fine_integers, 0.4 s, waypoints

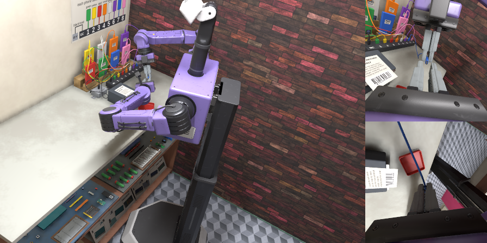R 314 -381 198, -37 31 -88, -93 -17 33, 6. L 306 -326 198, 11 -98 -18, -93 -16 34, 16. Base. Camera 5 1332 1215, 3 -80 -59, -97 -17 18
31405,-38068,19798,22590,-20196,-7692,596,30570,-32613,19802,15734,-9734,9538,1596,0,0,0

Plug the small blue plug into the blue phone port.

31411,-38065,19801,22589,-20196,-7695,0,30796,-34911,19621,15731,-9739,9535,1596,2,-3,-3
